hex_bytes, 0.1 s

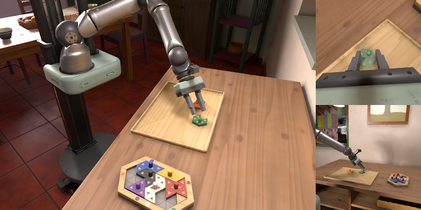R 155 527 727, 34 74 -58, -86 0 -51, 36. Base. Camera 593, 0 57 82, 100 0 0

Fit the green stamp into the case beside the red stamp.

7E9802842800800800ACD800800800
